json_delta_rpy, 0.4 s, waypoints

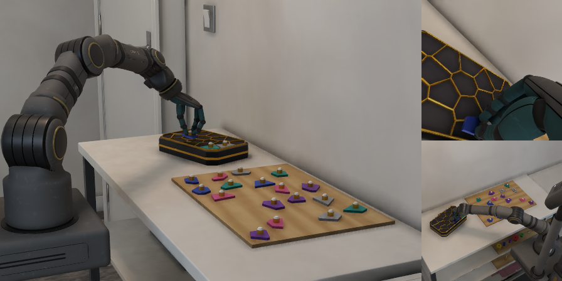R 527 400 77, 0 0 -100, 99 -10 0, 6, tips 12 30 105, 17 47 105, 3 50 105. Base. Camera -123 -1334 513, 37 90 -24, 92 -38 -1

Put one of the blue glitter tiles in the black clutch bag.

{"arm": {"position": {"x": 0.6, "y": 0.4, "z": -12.9}, "rotation": {"roll": -0.1, "pitch": 0.0, "yaw": 4.2}, "grip": 0.00, "thumb": {"thumb_x": 0.2, "thumb_y": 7.9, "thumb_z": -2.2}, "index": {"index_x": -0.3, "index_y": -4.6, "index_z": -1.6}, "middle": {"middle_x": 0.3, "middle_y": -2.0, "middle_z": -1.0}}, "base": {"forward": 0.0, "left": 0.1, "turn_left": 0.0}}
